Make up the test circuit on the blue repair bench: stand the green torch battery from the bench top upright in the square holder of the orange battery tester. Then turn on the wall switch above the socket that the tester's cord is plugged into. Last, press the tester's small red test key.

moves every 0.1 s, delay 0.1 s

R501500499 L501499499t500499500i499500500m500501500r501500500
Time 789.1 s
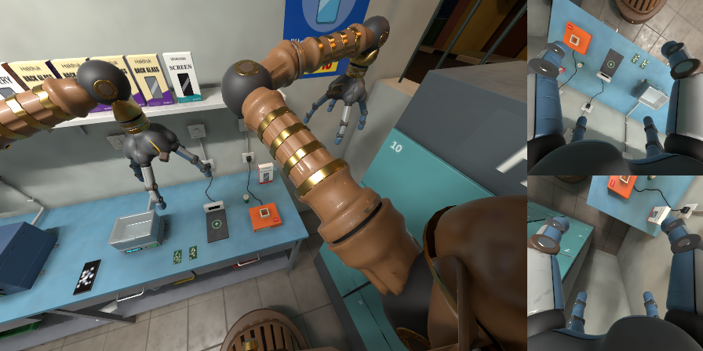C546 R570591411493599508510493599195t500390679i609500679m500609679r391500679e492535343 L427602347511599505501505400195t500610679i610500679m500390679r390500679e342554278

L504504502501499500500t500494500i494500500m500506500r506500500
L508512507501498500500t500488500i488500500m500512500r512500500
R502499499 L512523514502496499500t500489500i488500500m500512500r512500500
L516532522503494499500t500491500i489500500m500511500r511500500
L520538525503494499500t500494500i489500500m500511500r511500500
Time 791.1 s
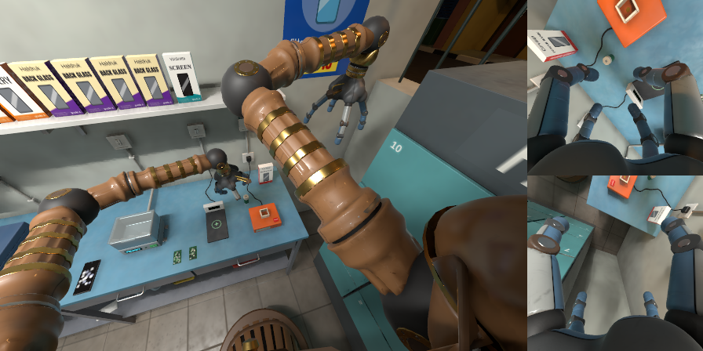C547 R570591411493599508510493599195t500390679i609500679m500609679r391500679e492535343 L462681399510595529544522413087t500555679i552500679m500448679r448500679e375597310

L514544525505493499500t500498500i498500500m500502500r501500500
L513545524505493499500t500491499i491500498m500509498r509500498
L511544522505493499500t500501502i510500503m500490503r490500503
L509542520504493499500t500501501
L506535516504494499500
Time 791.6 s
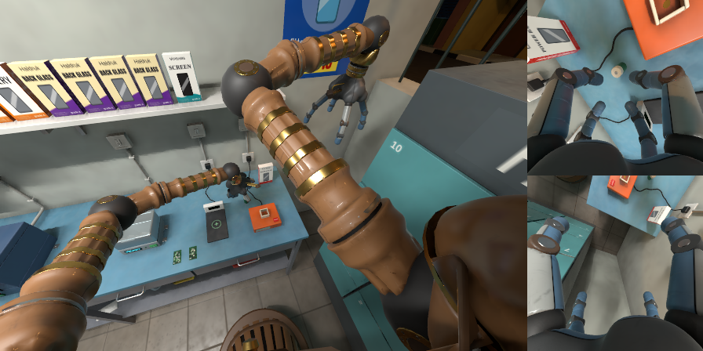C547 R570591411493599508510493599195t500390679i609500679m500609679r391500679e491535343 L469706414507593536556527421073t500548678i545500678m500455678r455500678e392610315

L503524511504496499500
L501513505e513512499
hold
hold
hold
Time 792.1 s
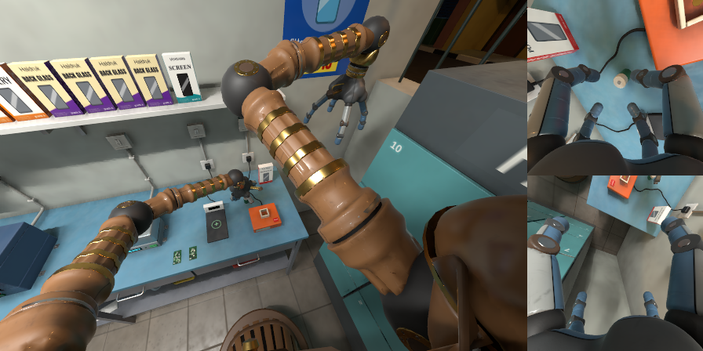C547 R570591411493599508510493599195t500390679i609500679m500609679r391500679e491535343 L470716418506591540560529425081t500550679i550500679m500450679r450500679e401618315

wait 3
L500498498
hold
hold
L500500499t500499500i499500500m500501500r501500500
L500505501t500495500i495500500m500505500r505500500
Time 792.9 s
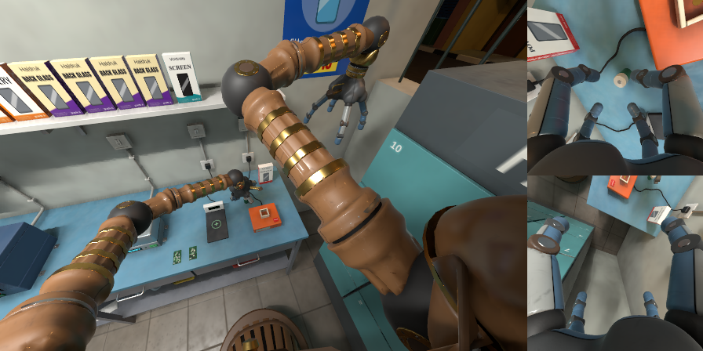C547 R570591411493599508510493599195t500390679i609500679m500609679r391500679e491535343 L470715418506591540560529425081t500550679i550500679m500450679r450500679e400618315

L500512504
L499519505t500495500i495500500m500505500r505500500
L499524504t500495500i495500500m500505500r505500500
L500522501t500495500i495500500m500505500r505500500
L499517500t500495500i495500500m500505500r505500500
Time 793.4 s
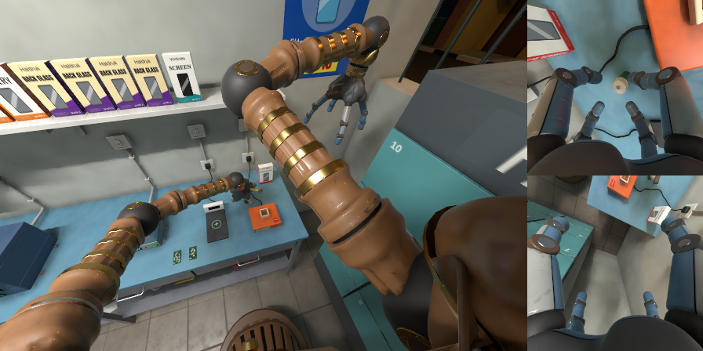C547 R570591411493599508510493599195t500390679i609500679m500609679r391500679e491535343 L470724421507591540560528425068t500544679i544500679m500456679r456500679e406621316

L499513498t500495500i495500500m500505500r505500500
L499510497t500495500i495500500m500505500r505500500
L500504498t500495500i494500500m500505500r505500500
Lt500495500i494500500m500506500r506500500
Lt500495500i494500500m500506500r506500500
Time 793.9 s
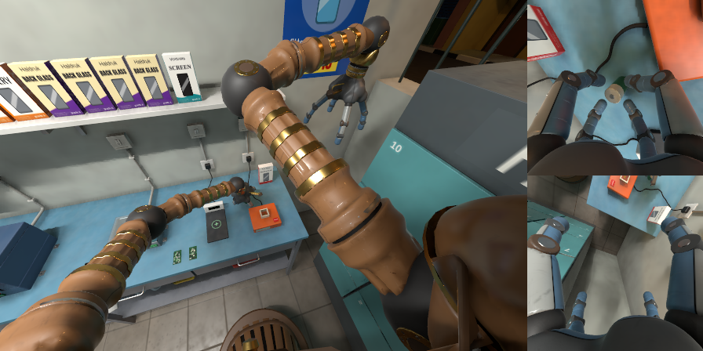C547 R570591411493599508510493599195t500390679i609500679m500609679r391500679e491535343 L470731421507591540560529425053t500536679i537500679m500463679r463500679e409624315

Lt500495500i494500500m500506500r506500500
Lt500495500i494500500m500506500r506500500
Lt500495500i494500500m500506500r506500500
Lt500495500i494500500m500506500r506500500
Lt500495500i494500500m500506500r506500500
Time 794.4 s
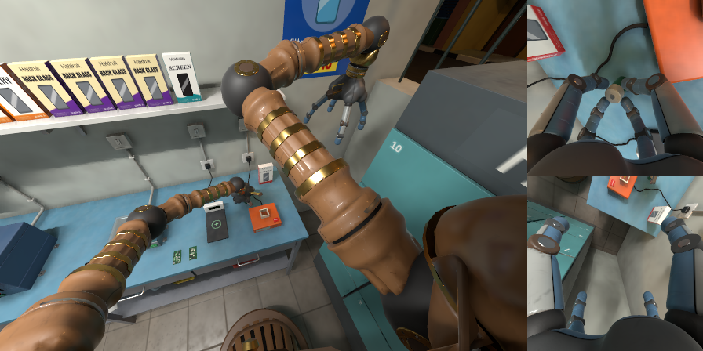C547 R570591411493599508510493599195t500390679i609500679m500609679r391500679e491535343 L470731421506591540560529425036t500528679i528500679m500472679r472500679e409624315

Lt500499500i499500499m500502499r506500499
Lt500496497i493500496m500507496r507500496
Lt500489494i483500491m500517491r516500491
Lt500484491i475500486m500524486r523500486
Li476500487m500523488r522500488
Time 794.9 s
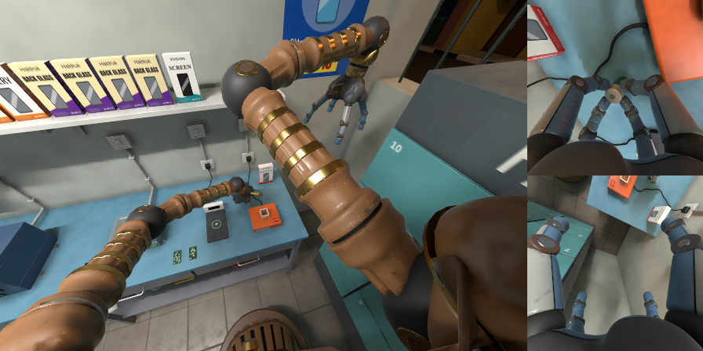C547 R570591411493599508510493599195t500390679i609500679m500609679r391500679e491535343 L470731421506591540560529425030t500525678i525500679m500475679r476500679e410624315

Lm501522488r522500487
Lt500484492
Li477500487m502522488r523499487
hold
Lt500483491i476500486m502523487r524499486
Li475500486m502524487
Lr525500486
L500497499r525500485
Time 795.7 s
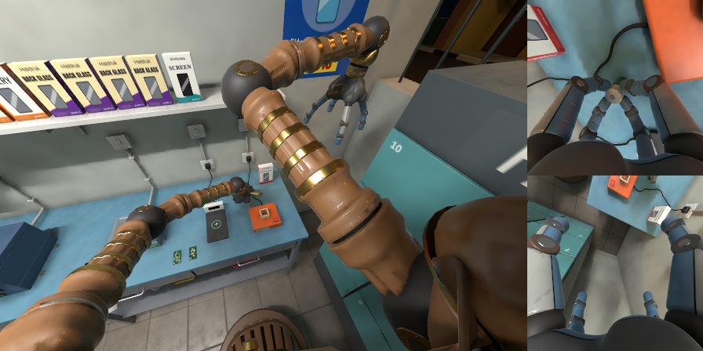C547 R570591411493599508510493599195t500390679i609500679m500609679r391500679e491535343 L470731421506591540560529425028t500524678i524500678m499476678r476500678e409624315

L500490499
L500480498
L500468498
L501458496499502500500
L509455488498504500500e486484504
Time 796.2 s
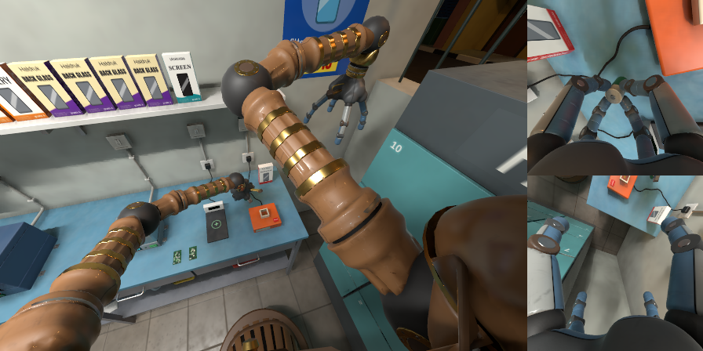C547 R570591411493599508510493599195t500390679i609500679m500609679r391500679e491535343 L470721421507591540559529425028t500524678i524500678m499476678r476500678e405620316

L518460479497505500500
L528474471497505501500
L534487465498505501500
L538495462498505501500
L537498462497505501500
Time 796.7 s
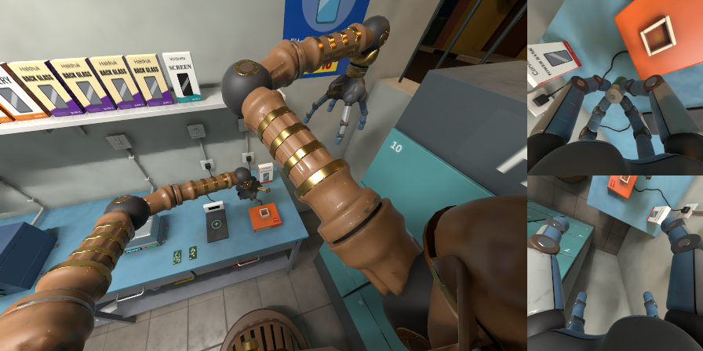C547 R570591411493599508510493599195t500390679i609500679m500609679r391500679e492535343 L484706407509593536552527419028t500524678i524500678m499477678r476500678e399613317

L535500463497506500500
L530503467498505500500e511508500
L520507477498504500500
L510510487t500482490m503524487
R499499498 L504507494
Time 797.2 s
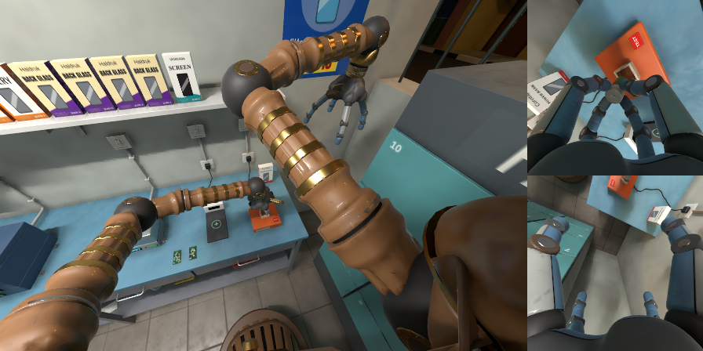C546 R570591411493599508510493599195t500390679i609500679m500609679r391500679e491535343 L499708392511594532544524414028t500524678i524500678m499477678r476500678e404616318

hold
hold
hold
hold
L499500498
L499503499
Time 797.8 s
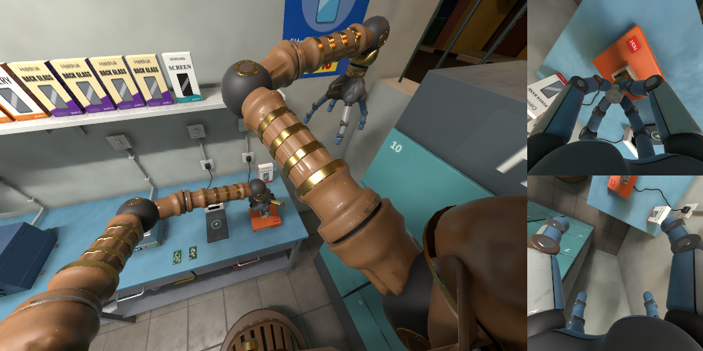C547 R570591411493599508510493599195t500390679i609500679m500609679r391500679e491535343 L500710391511594532544524414028t500524678i524500678m500476678r477500678e405617317

L499506499
L500508498
L500510498
L500511499
L499511499
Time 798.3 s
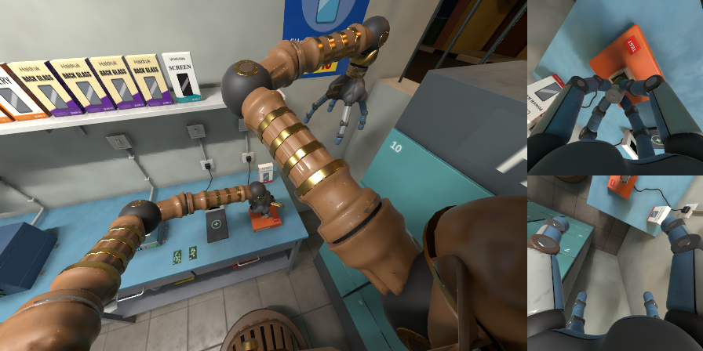C547 R570591411493599508510493599195t500390679i609500679m500609679r391500679e491535343 L500715391511594531544524414028t500524678i524500678m500476678r477500678e406619317

L499511498i475501486m504523487
L500508498
L499504498
L499501499
hold
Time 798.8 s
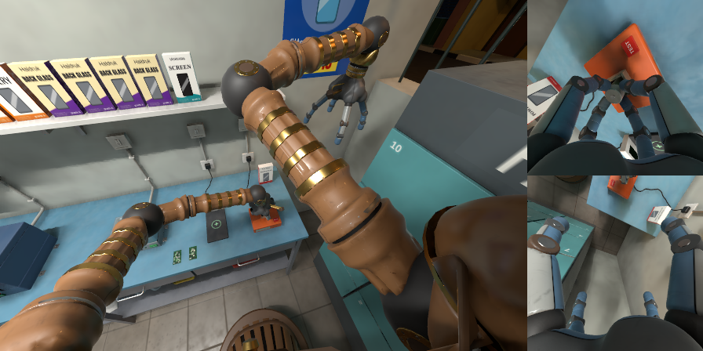C547 R570591411493599508510493599195t500390679i609500679m500609679r391500679e491535343 L500720391511594532544524414028t500524678i524501678m500476678r477500678e407621316

hold
Lt500486492i481500490m503518491r519500489
Lt500495498i493500497m501506497r507500497
Lt500501500i501500500m500499500r499500500
Lt500501500i501500500m500499500r499500500
Lt500502500i501500500m500499500r498500500
Lt500502499i502500499m500498499r498500499
Lt500505500i506500500m500495500r494500500
Lt500505500m500494500
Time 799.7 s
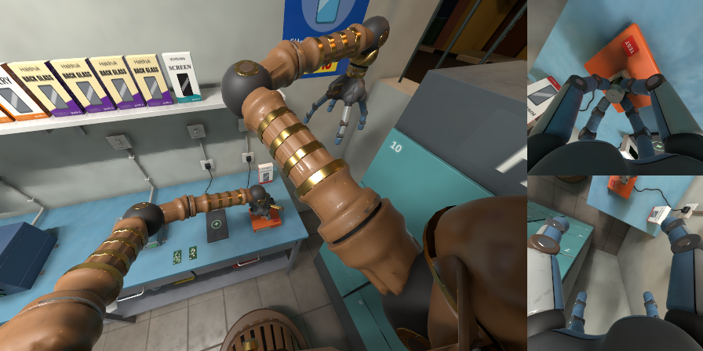C547 R570591411493599508510493599195t500390679i609500679m500609679r391500679e491535343 L500720391511594532544524414034t500527678i527501679m500474678r474500679e408621316

hold
L499499498
hold
Li500499500
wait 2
L500490499t500506500i506500500m500494500r494500500
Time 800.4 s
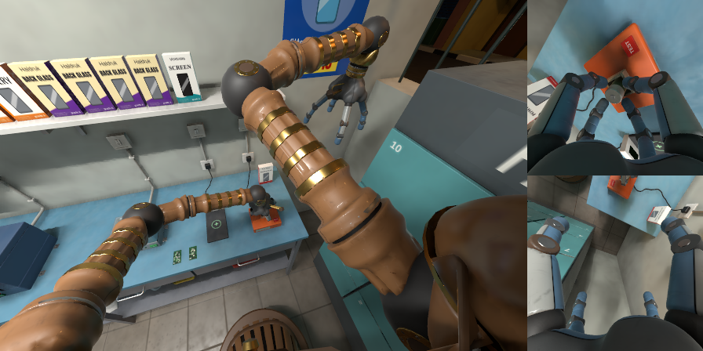C547 R570591411493599508510493599195t500390679i609500679m500609679r391500679e491535343 L500720391511594532544524414044t500532678i532500679m500468678r468500679e408621316

L500479499t500512500i512500500m500488500r488500500
L499468500501501500500t500511500i512500500m500488500r488500500e493488504
L499461501502502501500e493485506
L498454507505503504500e495477510
L496451513508503507500
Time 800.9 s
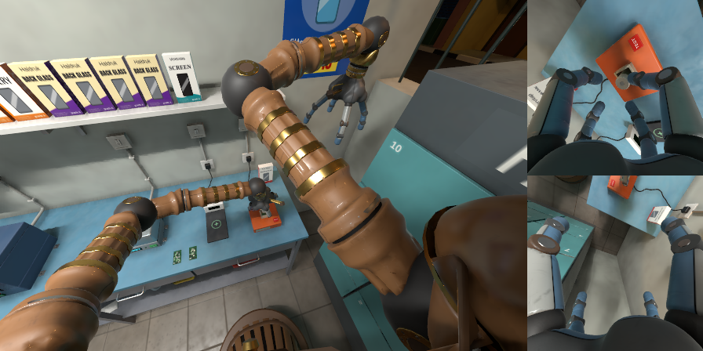C547 R570591411493599508510493599195t500390679i609500679m500609679r391500679e491535343 L500705392511593534542527413069t500544679i544500679m500456678r456500679e404616318

L494452522510504508500
L493457528510505508500
L491461534511505508500
L490464537511505509500
L489465538511505509500e508478509
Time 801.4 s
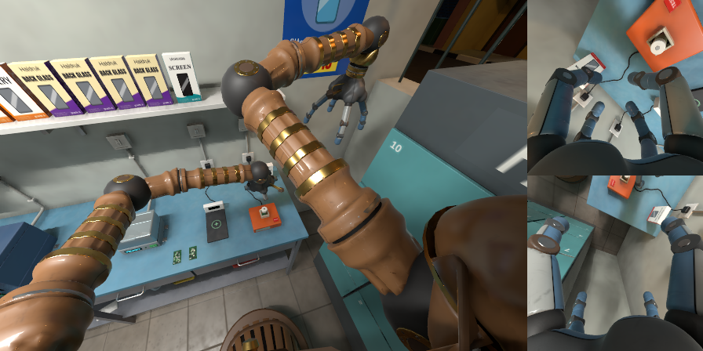C547 R570591411493599508510493599195t500390679i609500679m500609679r391500679e491535343 L495680408501586551529549418070t500544679i545500679m500455678r455500679e404599324

L489465537511505508500e507482507
L489465537512505508500
L489465538512505508500
L489466538511505508500
L489465538511505508500
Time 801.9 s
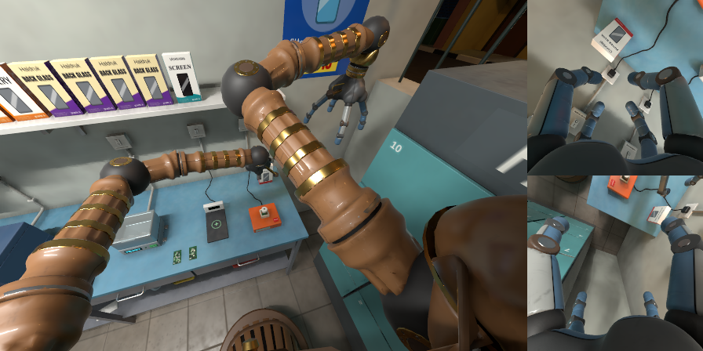C547 R570591411493599508510493599195t500390679i609500679m500609679r391500679e491535343 L489661431493573568511568428070t500544679i545500679m500455678r455500679e407586329

L489466537512505508500
L488467538512505509500
L488468539512505509500
L488469540512505508500e511495503
L488474540511505507500e511500502
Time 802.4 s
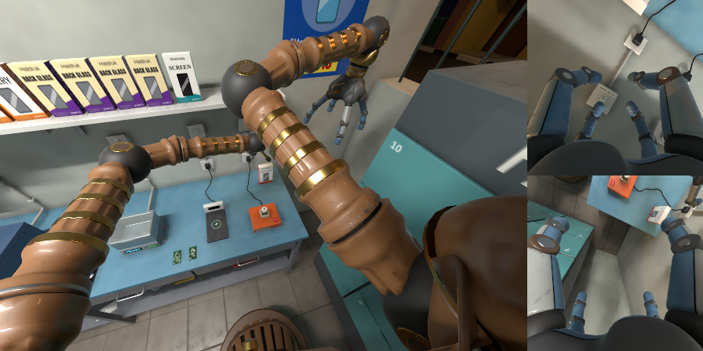C547 R570591411493599508510493599195t500390679i609500679m500609679r391500679e491535343 L483642454490556582492582443070t500544679i545500679m500455678r455500679e411576331

L488480537510505507500
L490487528508504506500
L493492518506502503500
L496496508503501501500
hold
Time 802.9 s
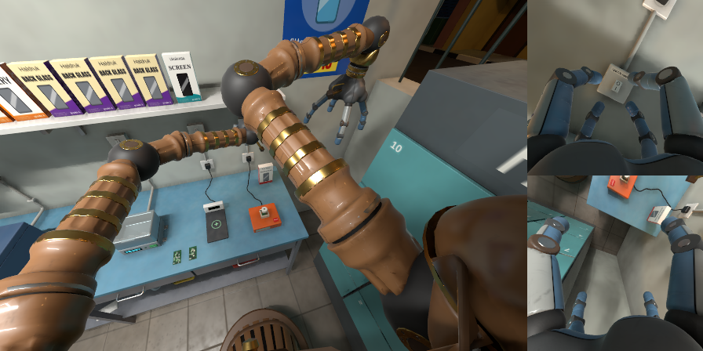C547 R570591410493599508510493599195t500390679i609500679m500609679r391500679e491535342 L478634471490543590480588456070t500544679i545500679m500455678r455500679e417575332

hold
hold
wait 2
L499499498
L498499498
hold
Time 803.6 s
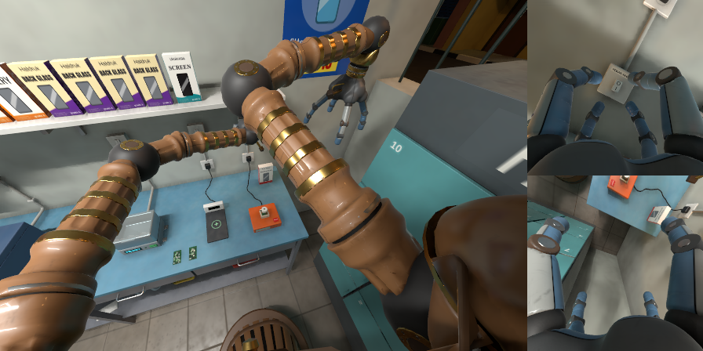C547 R570591410493599508510493599195t500390679i609500679m500609679r391500679e491535343 L478634471491543590480588456070t500544679i545500679m500455678r455500679e417575332

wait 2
Lt500496501i499500501m500501501r501500501
Lt500481502i496499505m500507503r500499505
Lt500456497i491497509m500506509r502498509
Lt500438484i492496509m499505510r512497508
Lt500450481i490496504m499509506r513497505
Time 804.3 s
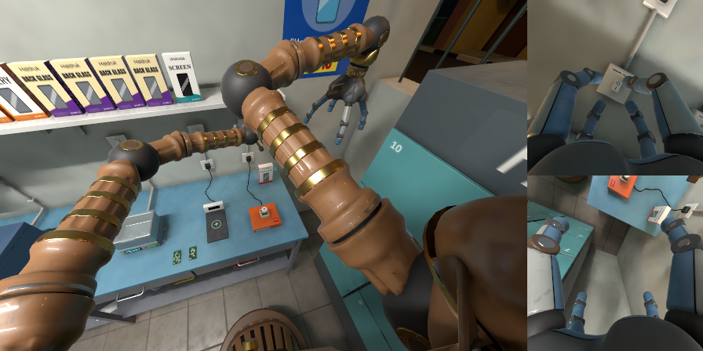C547 R570591410493599508510493599195t500390679i609500679m500609679r391500679e491535343 L478634471491543590480588456046t500524681i543499685m500458683r454499685e417575332

hold
Lt500493495i494499500m500506500r507499500
Lt500501501i496500499m500503499r505500499
Lt500508506i486502489m500509490r507501491
Lt500511508i494504470m501507471r506503471
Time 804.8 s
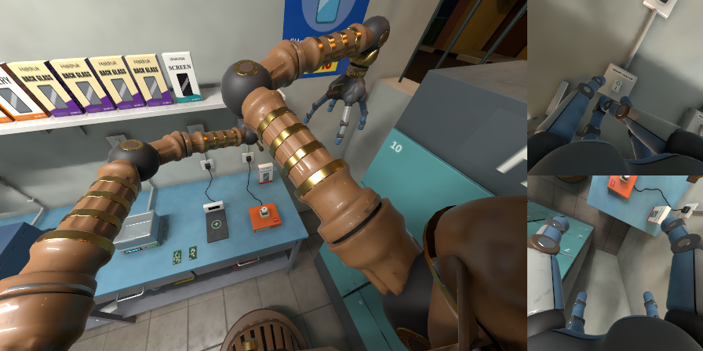C547 R570591410493599508510493599195t500390679i609500679m500609679r391500679e491535343 L478634471491543590480588456000t500476664i533495689m499466689r468496689e417575332

Lt500516510i500504452m501498451r497503452
Lt500519512i513503456m501495456r490503458
Lt500523514i514502474m501505463r489501476
L499499498t500510505i509501491m500496488
Lt500503501i505500497m500497496r496500496
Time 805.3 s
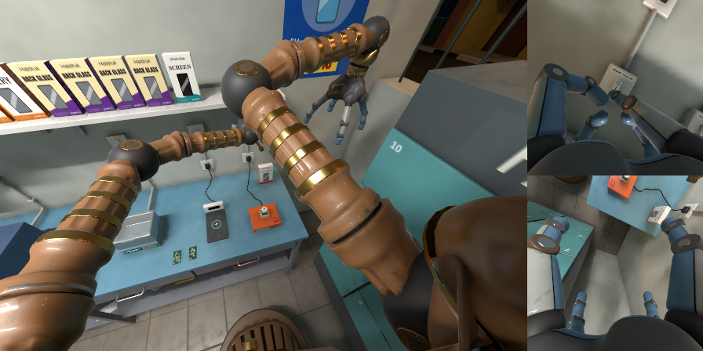C547 R570591410493599508510493599195t500390679i609500679m500609679r391500679e491535343 L478634471491543590480588456008t500497677i530500635m500469637r470500638e417575332

Lt500501501i502500499m500497498r498500495
L498499502r498500496
L495499509
L493500517
L490499522
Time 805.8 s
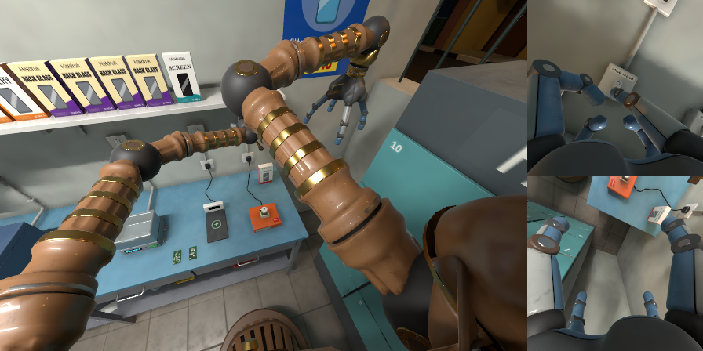C547 R570591410493599508510493599195t500390679i609500679m500609679r391500679e491535343 L477634473491543590480588456015t500500679i534500632m500466632r466500632e418576333

L491498520
L494497513
L496496507
L496495504
L496496503501500500500
